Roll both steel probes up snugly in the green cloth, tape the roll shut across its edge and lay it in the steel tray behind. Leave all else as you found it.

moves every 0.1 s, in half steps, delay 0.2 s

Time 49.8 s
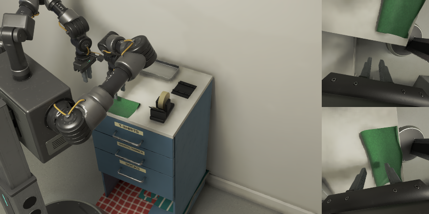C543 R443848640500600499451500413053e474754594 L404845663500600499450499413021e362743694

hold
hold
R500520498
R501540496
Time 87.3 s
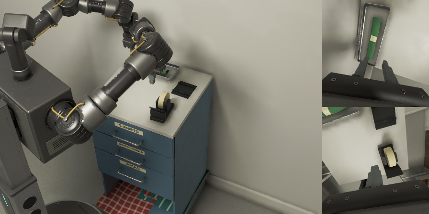C543 R482824631500600500587500451000e488736572 L462826691511597521455524414040e395745672

hold
hold
hold
hold
hold
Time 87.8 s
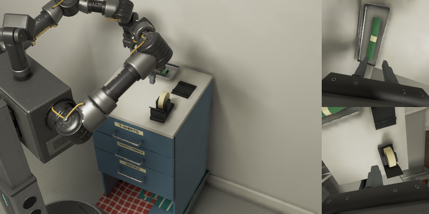C543 R482824631500600500587500451000e488736572 L462826691511597521455524414040e395745672

hold
hold
hold
hold
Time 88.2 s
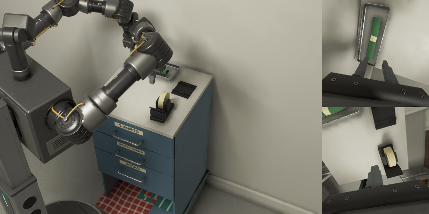C543 R482824631500600500587500451000e488736572 L462826691511597521455524414040e395745672

hold
hold
hold
hold
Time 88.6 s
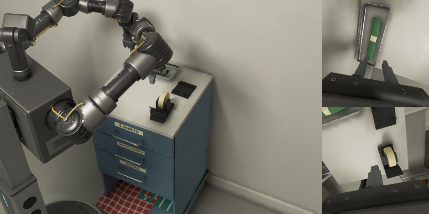C543 R482824631500600500587500451000e488736572 L462826691511597521455524414040e395745672

done
